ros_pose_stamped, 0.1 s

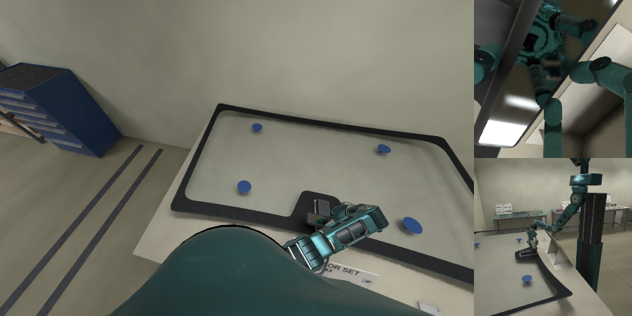R 230 -461 144, -17 8 -98, -91 37 19, 56, tips 0 -57 152, 22 13 148, -23 13 148. Base. Camera 104 -8 900, 60 -8 -79, -12 -99 0
pose: {position: {x: 0.2302, y: -0.4611, z: 0.1443}, orientation: {x: 0.554, y: -0.827, z: -0.083, w: 0.049}}
gripper: {position: 0.0559}
thumb: {thumb_x: 0.0000, thumb_y: -0.0569, thumb_z: 0.1521}
index: {index_x: 0.0221, index_y: 0.0128, index_z: 0.1480}
middle: {middle_x: -0.0228, middle_y: 0.0132, middle_z: 0.1482}
base: {forward: 0.0000, left: 0.0000, turn_left: 0.000}

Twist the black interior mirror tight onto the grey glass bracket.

pose: {position: {x: 0.2300, y: -0.4613, z: 0.1442}, orientation: {x: 0.548, y: -0.830, z: -0.088, w: 0.051}}
gripper: {position: 0.0409}
thumb: {thumb_x: 0.0000, thumb_y: -0.0459, thumb_z: 0.1521}
index: {index_x: 0.0170, index_y: 0.0097, index_z: 0.1460}
middle: {middle_x: -0.0168, middle_y: 0.0102, middle_z: 0.1462}
base: {forward: 0.0001, left: 0.0000, turn_left: 0.000}
